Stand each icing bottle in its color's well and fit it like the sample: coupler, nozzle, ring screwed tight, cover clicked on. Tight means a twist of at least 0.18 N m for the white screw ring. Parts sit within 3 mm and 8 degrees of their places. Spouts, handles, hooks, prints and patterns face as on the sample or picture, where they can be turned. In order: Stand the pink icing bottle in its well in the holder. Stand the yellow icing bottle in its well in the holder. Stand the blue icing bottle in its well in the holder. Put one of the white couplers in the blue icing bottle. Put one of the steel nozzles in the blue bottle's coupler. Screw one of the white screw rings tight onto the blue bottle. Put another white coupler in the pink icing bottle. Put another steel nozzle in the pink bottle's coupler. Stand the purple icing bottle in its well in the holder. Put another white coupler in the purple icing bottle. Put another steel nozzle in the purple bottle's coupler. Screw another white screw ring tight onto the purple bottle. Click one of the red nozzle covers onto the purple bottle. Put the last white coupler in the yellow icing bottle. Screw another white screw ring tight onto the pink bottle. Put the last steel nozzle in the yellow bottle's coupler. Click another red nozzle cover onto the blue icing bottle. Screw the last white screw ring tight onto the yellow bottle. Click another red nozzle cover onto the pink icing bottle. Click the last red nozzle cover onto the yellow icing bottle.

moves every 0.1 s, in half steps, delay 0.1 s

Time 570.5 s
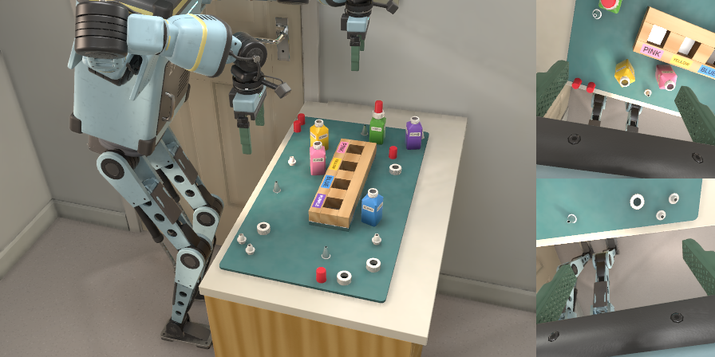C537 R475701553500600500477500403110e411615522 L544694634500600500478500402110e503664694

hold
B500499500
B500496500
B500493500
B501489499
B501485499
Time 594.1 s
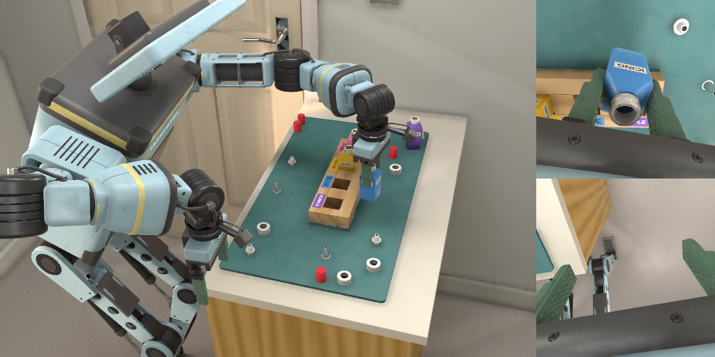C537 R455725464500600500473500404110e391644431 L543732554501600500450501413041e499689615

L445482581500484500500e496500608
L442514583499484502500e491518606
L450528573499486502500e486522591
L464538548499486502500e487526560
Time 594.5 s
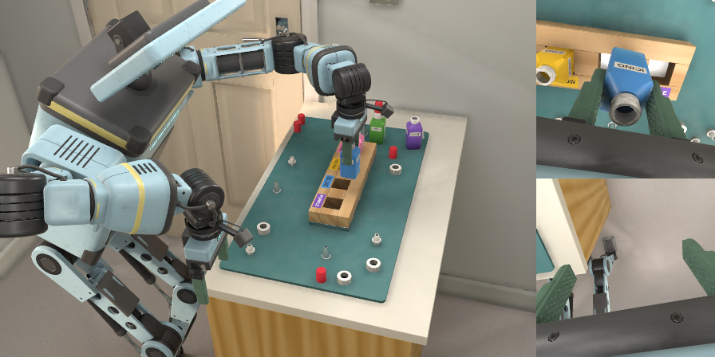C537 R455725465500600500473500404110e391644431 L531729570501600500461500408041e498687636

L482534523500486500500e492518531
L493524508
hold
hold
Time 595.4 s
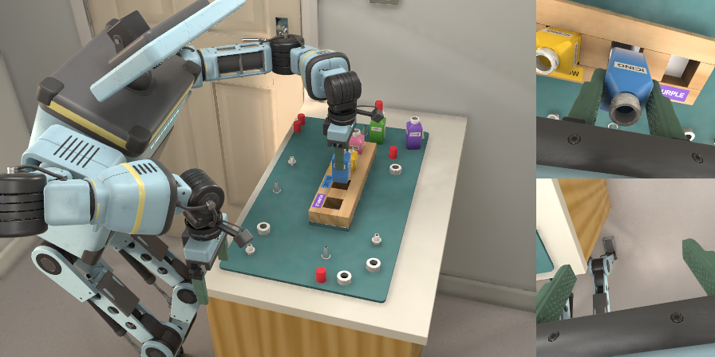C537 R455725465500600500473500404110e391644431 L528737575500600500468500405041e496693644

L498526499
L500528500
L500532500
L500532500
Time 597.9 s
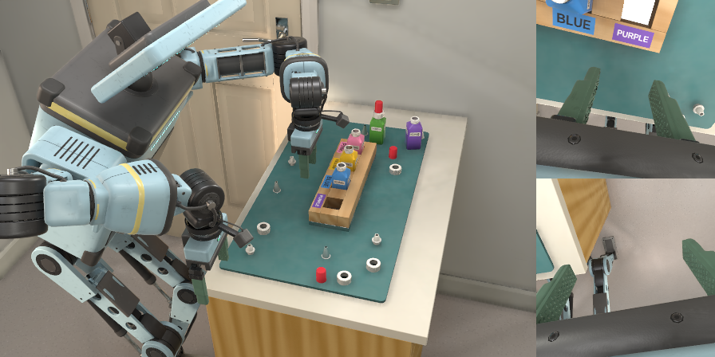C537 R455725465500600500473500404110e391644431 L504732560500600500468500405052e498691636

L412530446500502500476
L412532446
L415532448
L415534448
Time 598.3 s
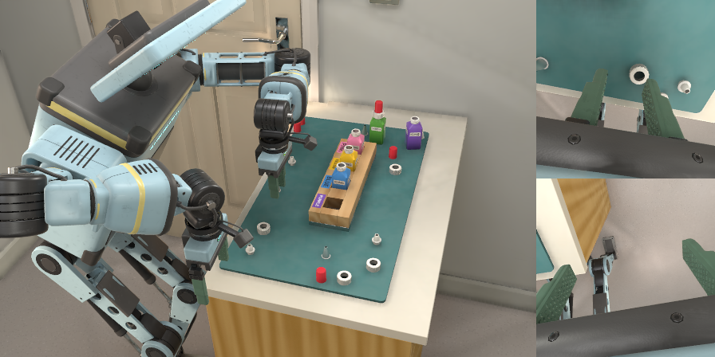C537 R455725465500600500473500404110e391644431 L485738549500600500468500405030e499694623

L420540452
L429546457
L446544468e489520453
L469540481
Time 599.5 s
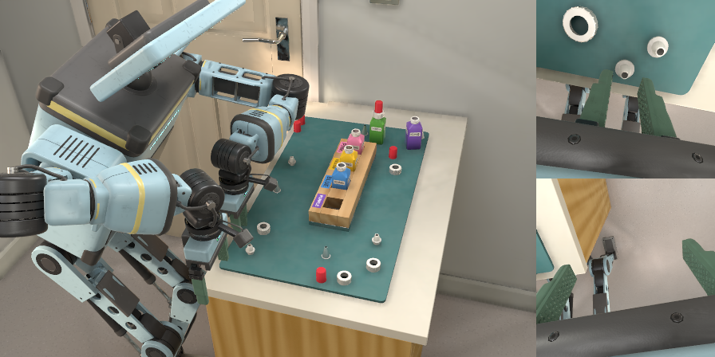C537 R455725465500600500473500404110e391644431 L463755535500600500468500405028e496703604

L502534501
L500524500
L500514500
L500508500
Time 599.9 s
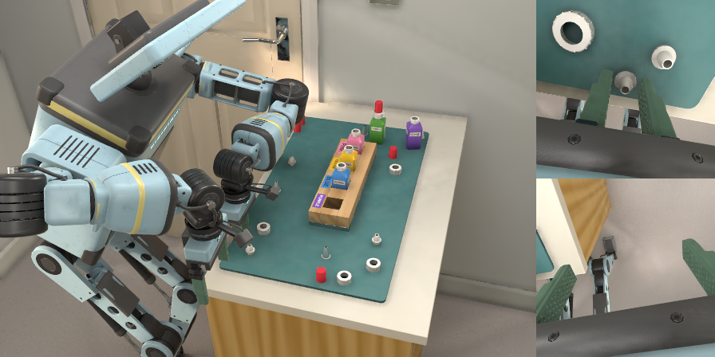C537 R455725465500600500473500404110e391644431 L463761536500600500468500405028e495707605

hold
L500500500
L500500500500500500484
hold
hold
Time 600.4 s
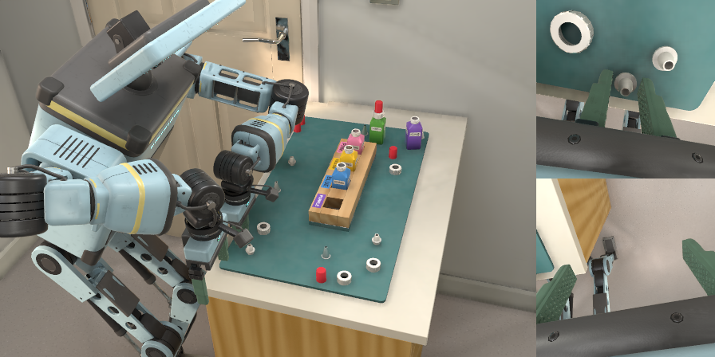C537 R455725465500600500473500404110e391644431 L463762536500600500468500405024e495708605

hold
L500496500
L505482504
L513468510
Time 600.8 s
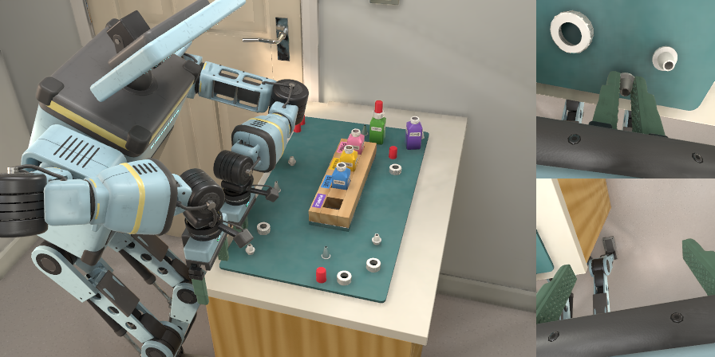C537 R455725465500600500473500404110e391644431 L463762536500600500468500405013e495707605

L534454522
L556448533
L569448542
L576452547e511462566
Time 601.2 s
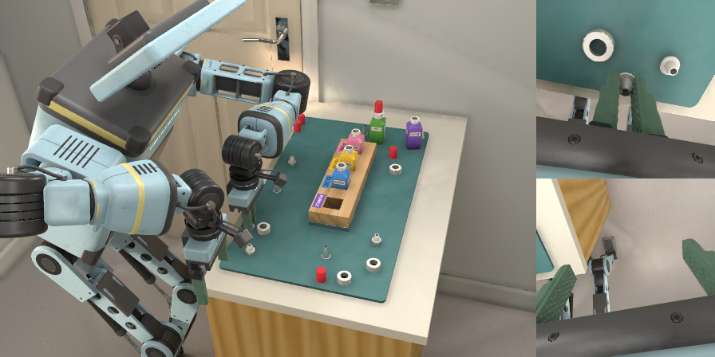C537 R455725465500600500473500404110e391644431 L471753540500600500468500405013e498702612

L581456551
L584460550
L584462550
L582462549
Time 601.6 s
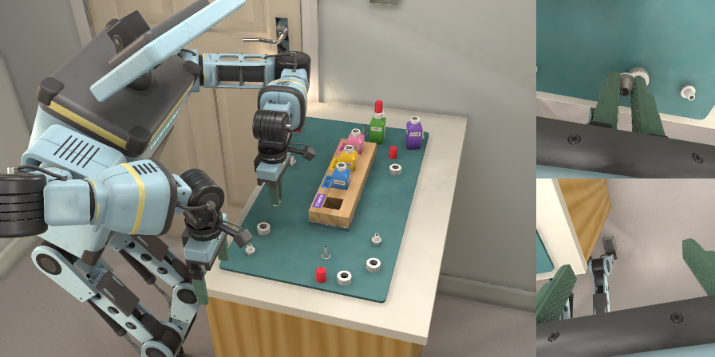C537 R455725465500600500473500404110e391644431 L488743551500600500468500405013e499695627

L583462552
L581460551
L582462549
L582464549
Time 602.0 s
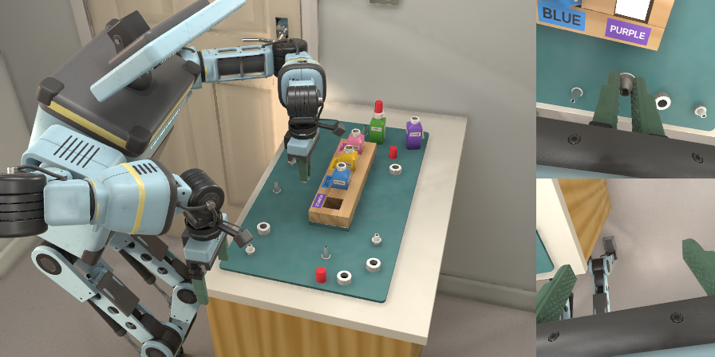C537 R455725465500600500473500404110e391644431 L506734562500600500467500405013e498691638

L580468548e494476526
L571476545
L555486535
L535498520
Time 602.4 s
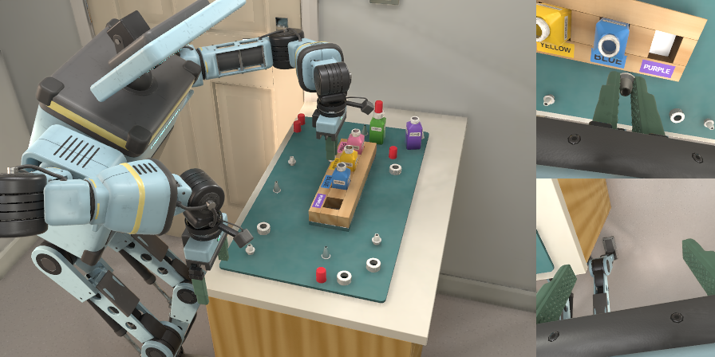C537 R455725465500600500473500404110e391644431 L523727573500600500468500405013e497687643

L518502509
hold
L500500500
hold
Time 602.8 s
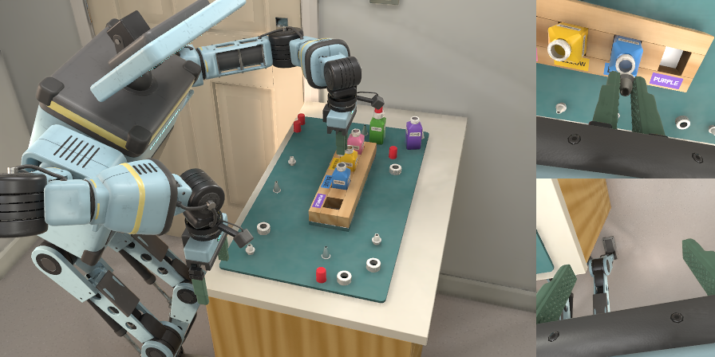C537 R455725465500600500473500404110e391644431 L528727575500600500467500405013e496687644

L500502500
L500514500
L500528500
L500534500
L502530501
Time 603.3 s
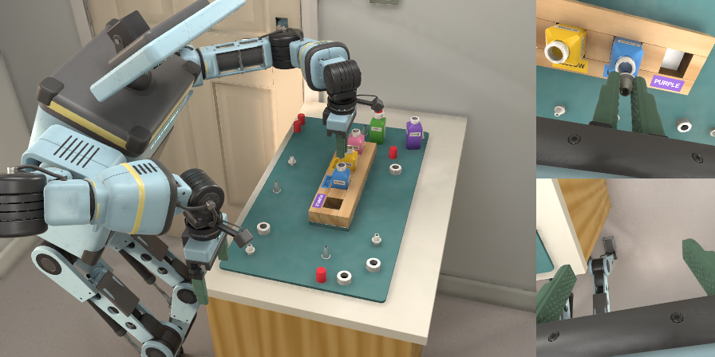C537 R455725465500600500473500404110e391644431 L528730575500600500467500405013e496688644

L500524500
L500518500
L500514500
L500510500
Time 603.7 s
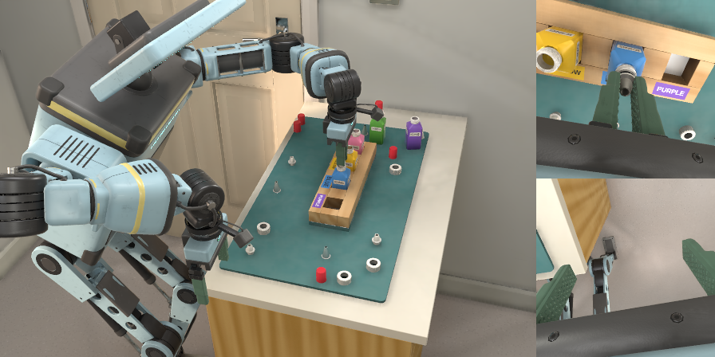C537 R455725465500600500473500404110e391644431 L528736575500600500468500405013e496691645

hold
L500502500
hold
hold
L500500500500500500513
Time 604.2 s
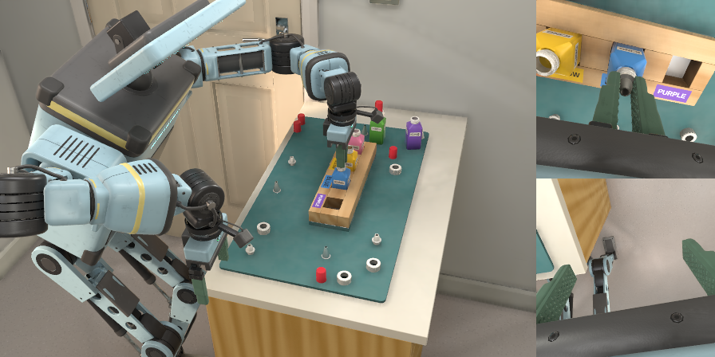C537 R455725465500600500473500404110e391644431 L528737575500600500468500405013e496692645

hold
hold
hold
L500496500
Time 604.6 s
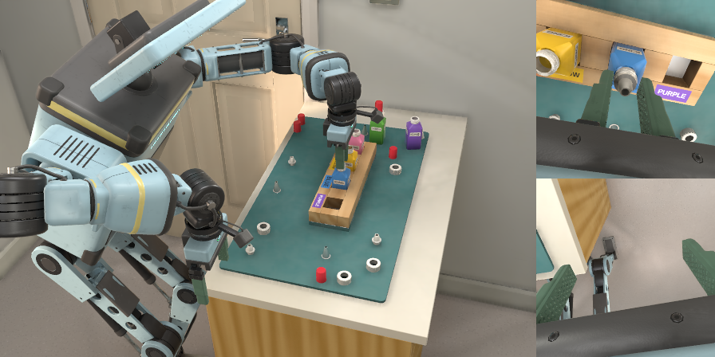C537 R455725465500600500473500404110e391644431 L528737575500600500468500405026e496692645

L496484500
L489470502
L464466510
L440472517e490484531
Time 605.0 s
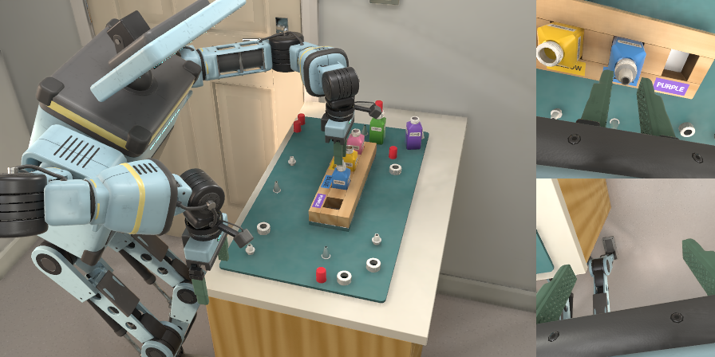C537 R455725465500600500473500404110e391644431 L526733576500600500468500405026e496691645

L421492521e487492540
L412512521e485506544
L411528523e485516539
L413534524501500503503e484516535
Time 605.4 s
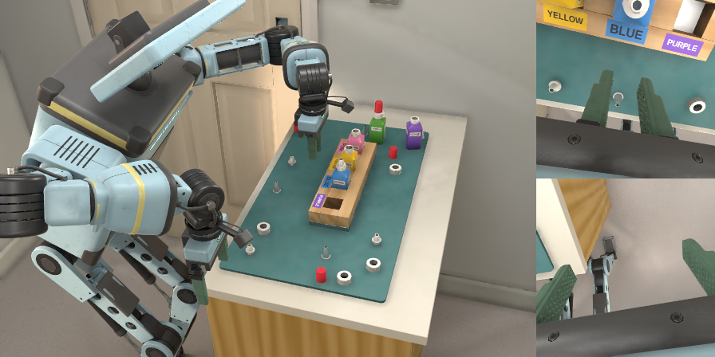C537 R455725465500600500473500404110e391644431 L509733580501600500467500405026e493689653

L418542522
L421548521
L433554517
L447558514
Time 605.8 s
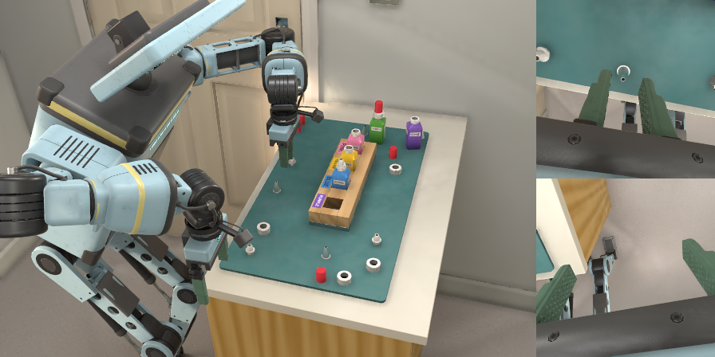C537 R455725465500600500473500404110e391644431 L491742585500600500467500405029e490694660

L468550509
L486536503
L496520500500500500500
hold
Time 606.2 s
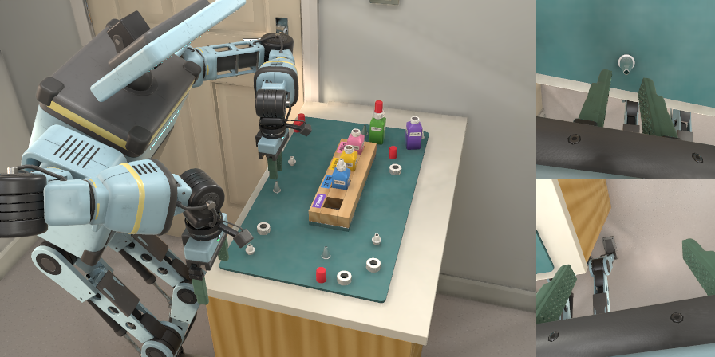C537 R455725465500600500473500404110e391644431 L485752587500600500468500405029e488700663

hold
hold
L503516499
L503534499
L501550498
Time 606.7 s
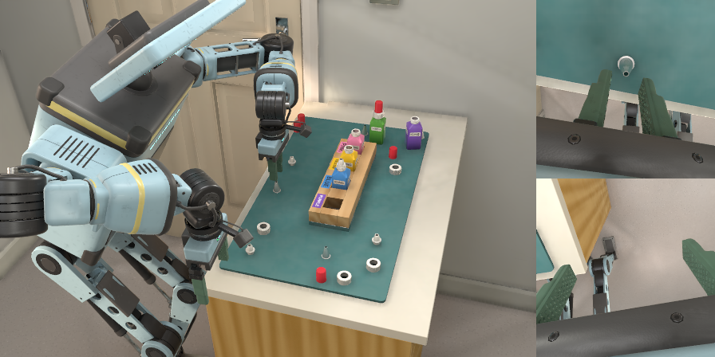C537 R455725465500600500473500404110e391644431 L485753586500600500468500405029e488701663

L500556500e496522499
L500540500e497512501
L500518500
L500506500
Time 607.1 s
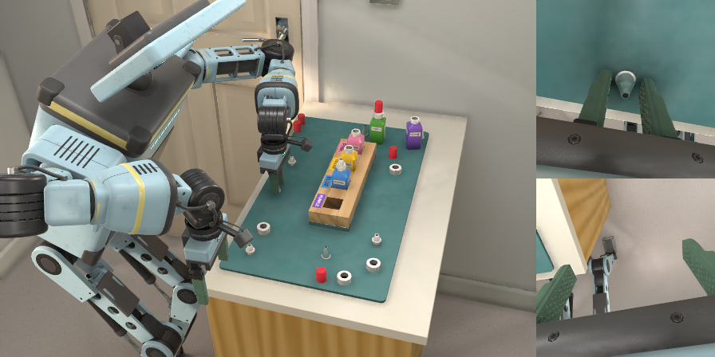C537 R455725465500600500473500404110e391644431 L485763586500600500468500405029e487705663

hold
hold
L500500500500500500486
hold
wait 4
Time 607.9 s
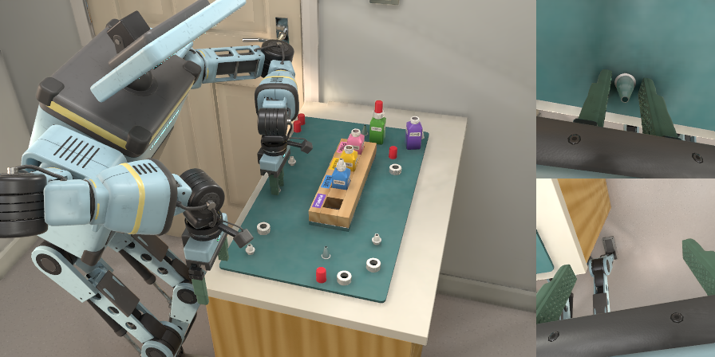C537 R455725465500600500473500404110e391644431 L485764586500600500468500405029e487705663

hold
hold
L500498500
L500482500500496500500
L505462498500492500500
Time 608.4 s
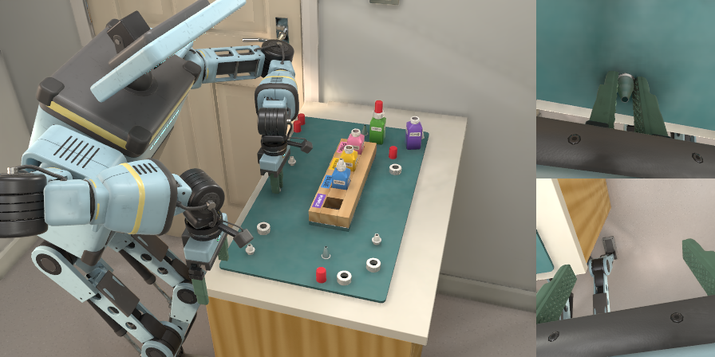C537 R455725465500600500473500404110e391644431 L485764586500600500468500405017e487705663

L517440496500490500500
L532424491500490500500
L548420487500490500500
L564424484500490500500
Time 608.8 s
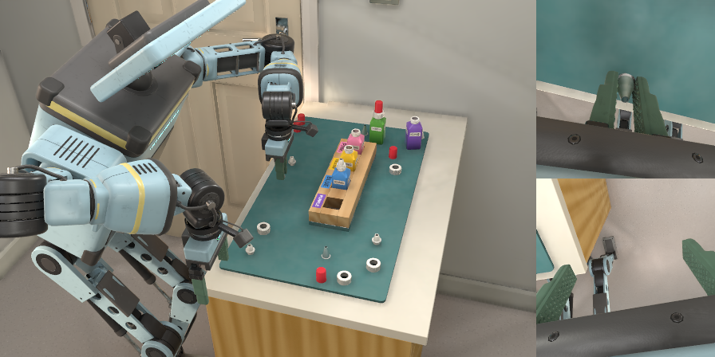C537 R455725465500600500473500404110e391644431 L490750585500600500475500403017e489700662

L574434482500490500500e516462476
L581440480500490500500e517464468
L583446479500490500500e516470463
L587448476500490500500
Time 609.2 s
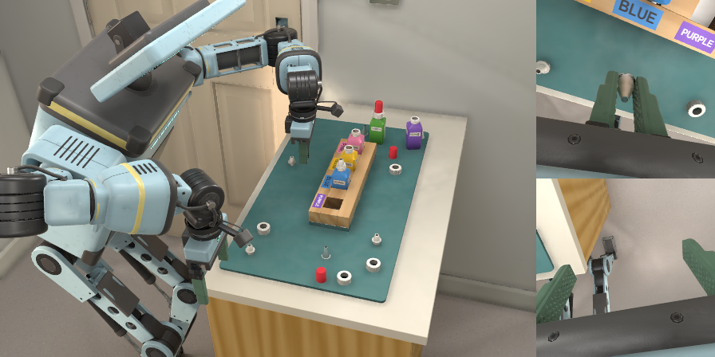C537 R455725465500600500473500404110e391644431 L507735581500600500482500402017e492692656

L584458477501490498500
L576464480501490498500
L559478487501490498500
L540492490500492500500
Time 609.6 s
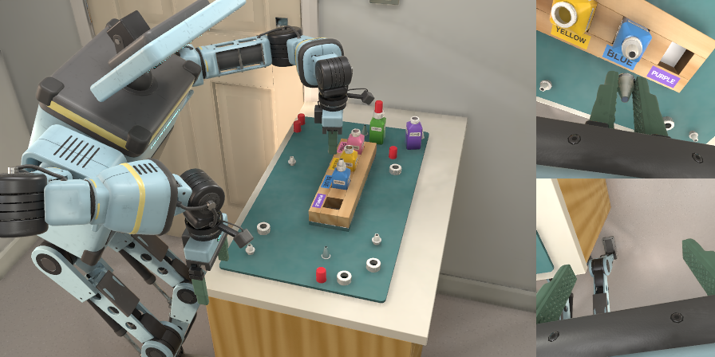C537 R455725465500600500473500404110e391644431 L524726576500600500490500400017e496687647

L519502495
L507502498499498497500
L500500500
hold
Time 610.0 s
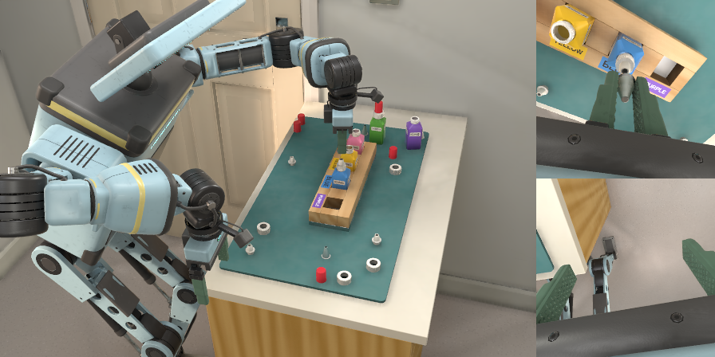C537 R455725465500600500473500404110e391644431 L528726575500600500493500400017e497687643

L500502500
L502514501
L502528501
L500534500
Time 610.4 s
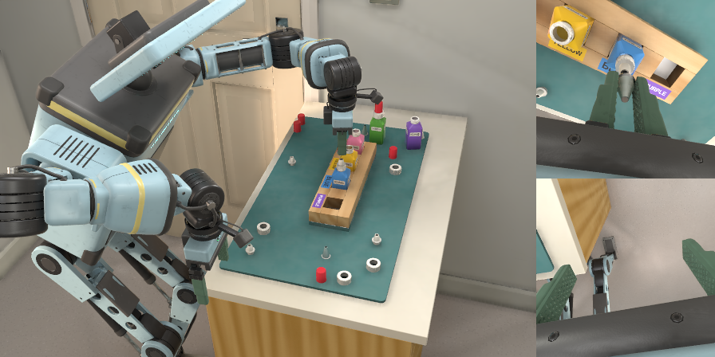C537 R455725465500600500473500404110e391644431 L528728575500600500493500400017e496687644

L500532500
L500528500
L500522500
L500514500e499500502
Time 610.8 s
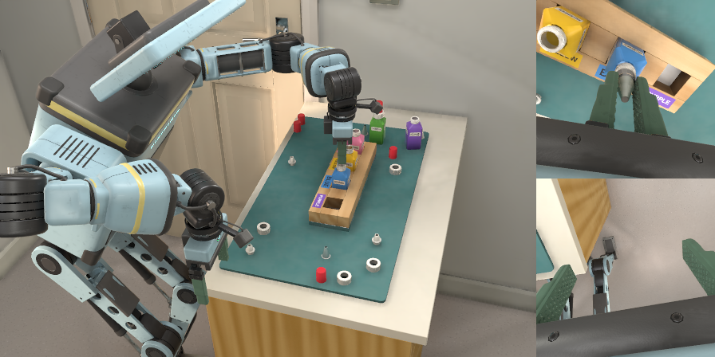C537 R455725465500600500473500404110e391644431 L528735575500600500493500400017e496691644

L500510500
hold
hold
hold
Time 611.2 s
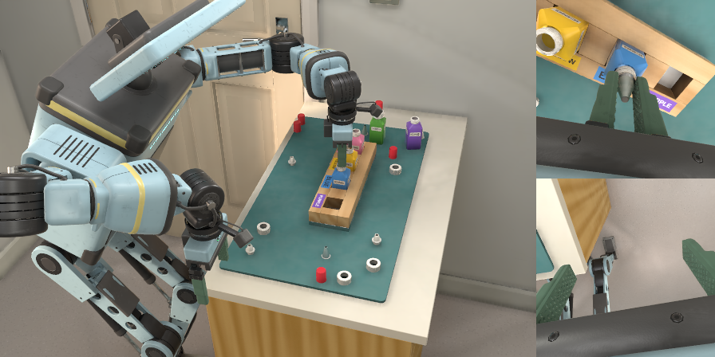C537 R455725465500600500473500404110e391644431 L528736575500600500493500400017e496691645

L500500500500500500511
hold
hold
hold
L500490500
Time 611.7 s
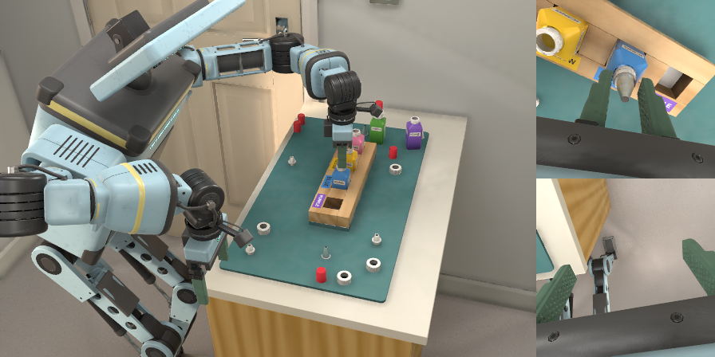C537 R455725465500600500473500404110e391644431 L528736575500600500493500400028e496691645

L500474500
L493454495
L481436488
L459442478
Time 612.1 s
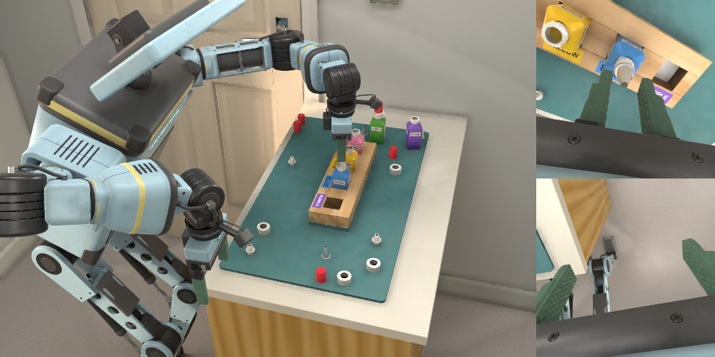C537 R455725465500600500473500404110e391644431 L527729575500600500493500400028e496689644

L435470462
L421502454e505492476
L418524453
L421536454
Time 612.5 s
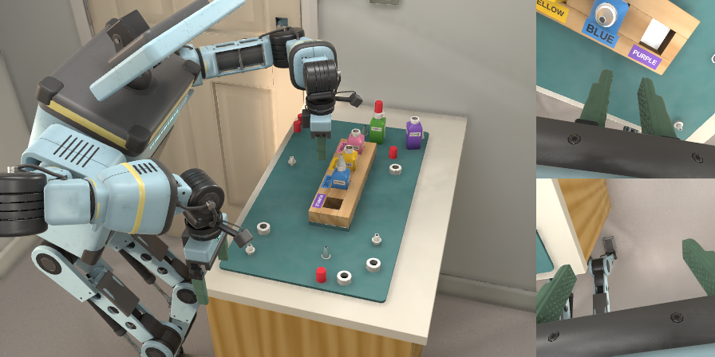C537 R455725465500600500473500404110e391644431 L513725566501600500493500400028e497685640

L423544455
L421548454499500502517
L422548457
L424550457500500500500
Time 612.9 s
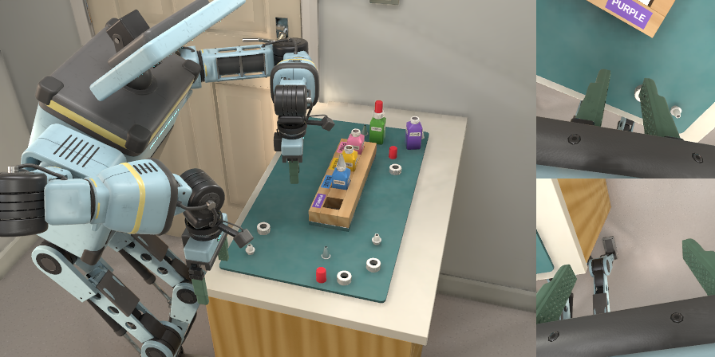C537 R455725465500600500473500404110e391643431 L495734556500600500493500400039e499690633

L428554459
L435558462
L448562469e498530461
L463558479
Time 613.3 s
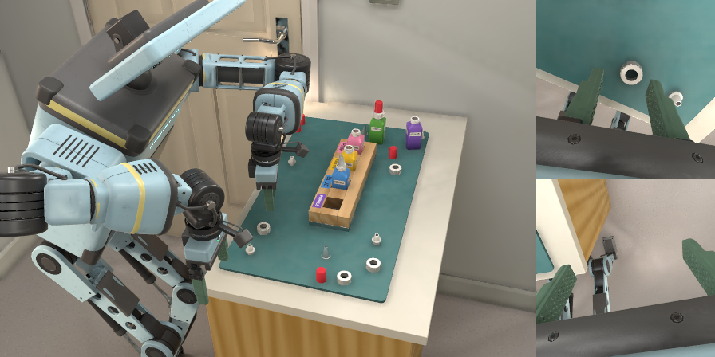C537 R455725465500600500473500404110e391643431 L480746548500600500493500400045e499697623

L481548488
L493530495
L498514499
hold
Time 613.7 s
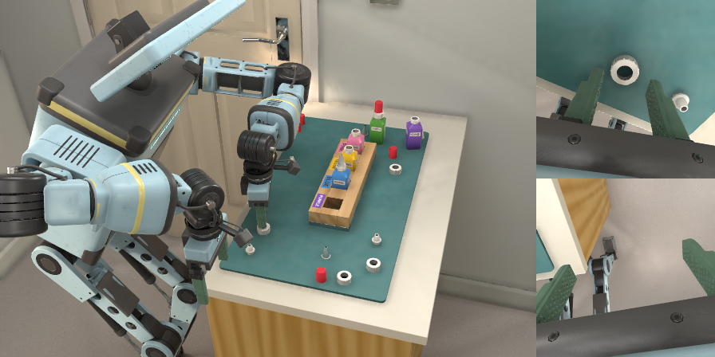C537 R455725465500600500473500404110e391644431 L477755545500600500493500400045e498702619

hold
L499516502
L501532503
L502536501
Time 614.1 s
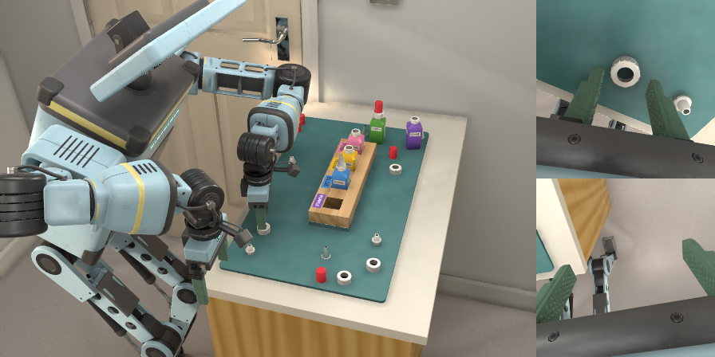C537 R455725465500600500473500404110e391644431 L476758546500600500493500400045e498703619

L500530500
L500522500
L500514500
L500508500
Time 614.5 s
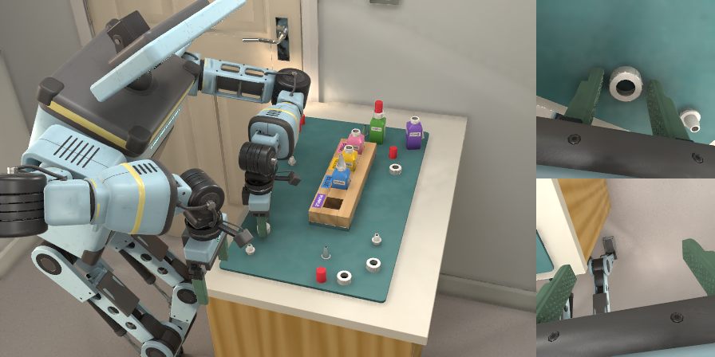C537 R455725465500600500473500404110e391644431 L477764546500600500493500400045e497707619

hold
hold
L500498500500500500483
hold
L500500500
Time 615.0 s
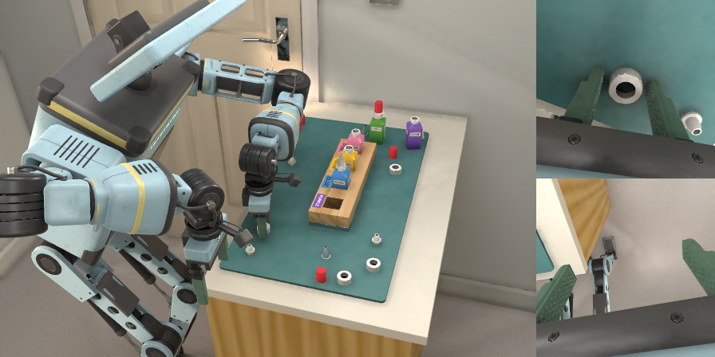C537 R455725465500600500473500404110e391644431 L477764546500600500493500400045e497707619

hold
L500498500500498500500
L502482501500486500495
L506462502500474500500
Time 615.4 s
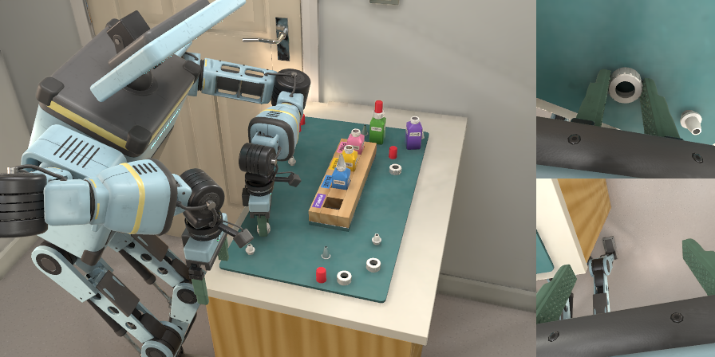C537 R455725465500600500473500404110e391644431 L477764546500600500494500400032e497707619

L517438511500468500500e508464514
L533422519500466500500e509456527
L551420529500466500500e506454534
L565428536500466500500e503458546
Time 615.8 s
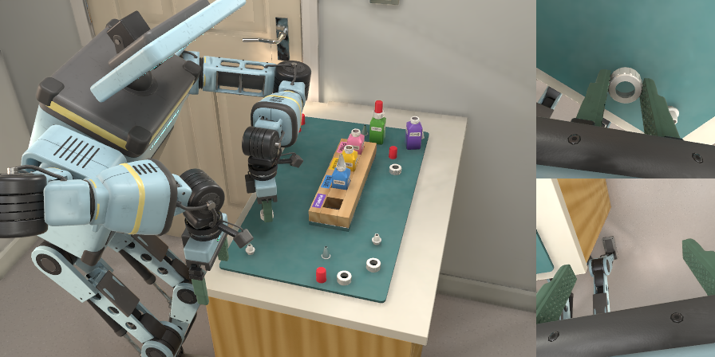C537 R455725465500600500473500404110e391644431 L481752548500600500516500401032e499701622

L576436543500466500500
L579446546500468500500
L584450548500468500500
L586454549500468500500
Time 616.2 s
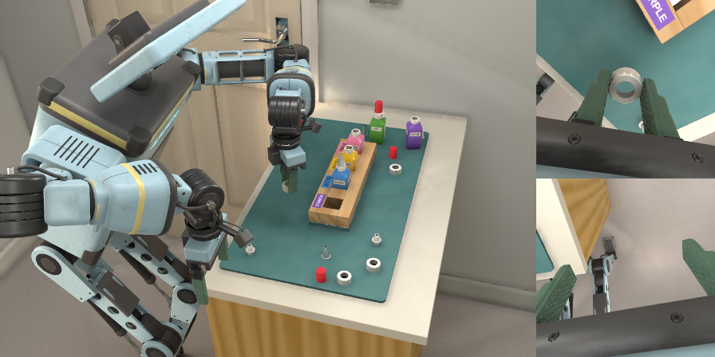C537 R455725465500600500473500404110e391644431 L496737557500600500541500409032e499693633

L584456548500466500500
L584458548501466498500
L581462547501468498500
L574468542500468500500e496478516
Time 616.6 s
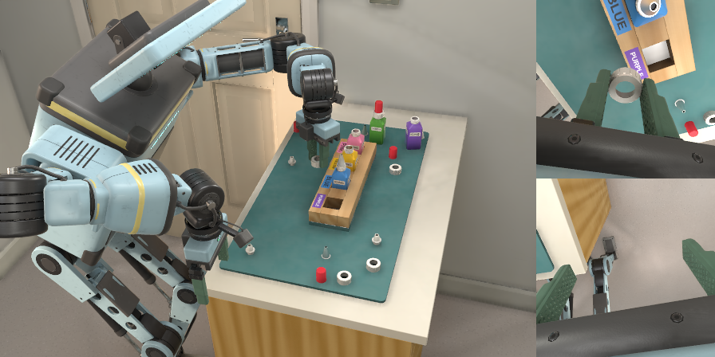C537 R455725465500600500473500404110e391644431 L515728568500600499562500422032e497688641

L556482533500466500500e496480511
L537494521501468498500e499492504
L520500510501482498500
hold
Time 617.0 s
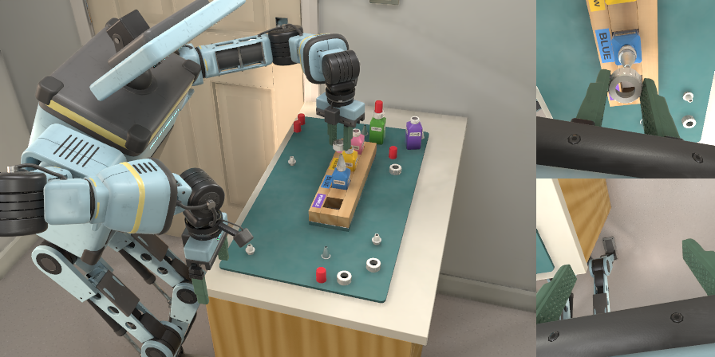C537 R456725465500600500473500404110e391643431 L527723575500600499579500439032e497685643

hold
L498500499500500500500
L498502499
L498512499
